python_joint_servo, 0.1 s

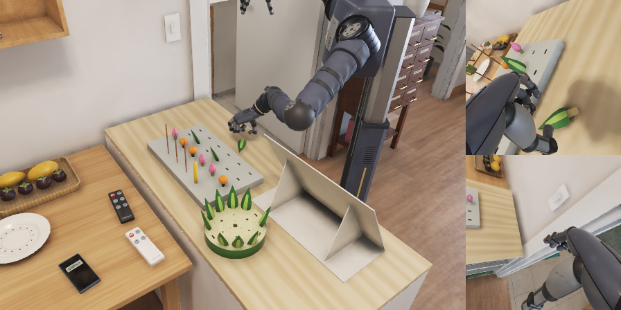R joints 145 56 -112 136 92 -78 78, 402 -181 455, 0 0 -100, 100 0 0, 96, tips 15 -12 123, 21 106 124, 4 106 125, -13 107 122, -28 104 102. L joints 52 45 -97 119 7 -72 91, 441 139 58, 6 1 -100, -100 3 -6, 31, tips 16 -15 108, 16 -79 112, 6 -44 74, -10 -41 66, -22 -39 59. Torso joints 821. Base. Camera 412 1485 959, 4 -80 -60, -100 -6 2
right.servo_j([2.526, 0.976, -1.955, 2.368, 1.602, -1.361, 1.356])
right.gripper.move(0.096)
right.move_thumb(0.015, -0.012, 0.123)
right.move_index(0.021, 0.106, 0.124)
right.move_middle(0.004, 0.106, 0.125)
right.move_ring(-0.013, 0.107, 0.122)
right.move_little(-0.028, 0.104, 0.102)
left.servo_j([0.908, 0.791, -1.689, 2.073, 0.126, -1.261, 1.584])
left.gripper.move(0.031)
left.move_thumb(0.016, -0.015, 0.108)
left.move_index(0.016, -0.079, 0.112)
left.move_middle(0.006, -0.044, 0.074)
left.move_ring(-0.010, -0.041, 0.066)
left.move_little(-0.022, -0.039, 0.059)
torso.move(0.821)
base.move(0.000, 0.000, 0.000)

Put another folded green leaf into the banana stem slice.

left.servo_j([0.904, 0.803, -1.694, 2.052, 0.136, -1.211, 1.564])
left.gripper.move(0.029)
left.move_thumb(0.016, -0.017, 0.107)
left.move_index(0.015, -0.078, 0.109)
left.move_middle(0.006, -0.044, 0.075)
left.move_little(-0.021, -0.039, 0.059)
